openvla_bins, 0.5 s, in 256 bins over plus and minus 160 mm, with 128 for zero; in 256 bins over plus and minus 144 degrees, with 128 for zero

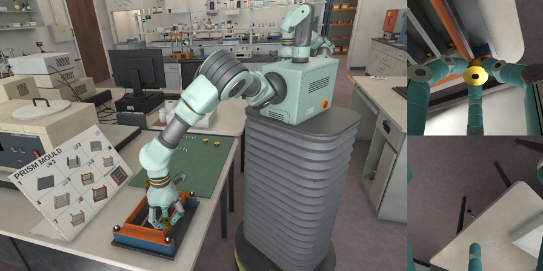R 459 -352 1365, 6 89 44, -99 0 14, 142, tips 0 -82 147, 71 41 147, -71 41 147. L -115 268 761, 6 89 45, 98 4 -20, 21, tips 0 18 145, 15 -9 145, -18 -10 146. Base. Camera 692, -6 -89 -44

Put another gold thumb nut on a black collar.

128 128 128 128 128 128 255 128 128 128 128 128 128 128 128 128 127 141 119 128 124 126 34 128 128 128 128 128 128 128 128 128 128 128 128
